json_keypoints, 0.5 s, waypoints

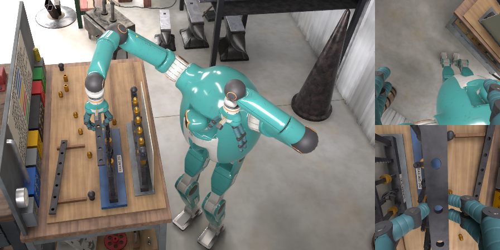R 482 -271 1154, 2 -3 -100, 77 -64 3, 21, tips 0 -18 144, 12 20 146, -12 20 145. L 277 207 1275, 0 0 -100, 0 -100 0, 126, tips 0 75 145, 12 -74 147, -12 -74 147. Base. Camera 1212 689 2446, -55 -39 -73, -63 78 6
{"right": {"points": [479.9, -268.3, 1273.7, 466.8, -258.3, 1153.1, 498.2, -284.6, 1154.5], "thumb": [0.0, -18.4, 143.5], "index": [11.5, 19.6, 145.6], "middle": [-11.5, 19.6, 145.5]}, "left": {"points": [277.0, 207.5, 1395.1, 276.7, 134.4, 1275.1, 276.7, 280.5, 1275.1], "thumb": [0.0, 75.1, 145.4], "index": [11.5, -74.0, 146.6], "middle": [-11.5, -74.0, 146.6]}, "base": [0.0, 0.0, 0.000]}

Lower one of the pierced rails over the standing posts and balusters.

{"right": {"points": [456.3, -250.6, 1259.9, 448.6, -244.1, 1139.6, 468.4, -261.1, 1140.2], "thumb": [0.0, 20.6, 118.0], "index": [11.5, -14.3, 128.4], "middle": [-11.5, -14.4, 128.3]}, "left": {"points": [276.0, 207.8, 1395.4, 275.9, 134.6, 1275.5, 275.9, 280.7, 1275.4]}, "base": [-0.1, -0.2, 0.000]}
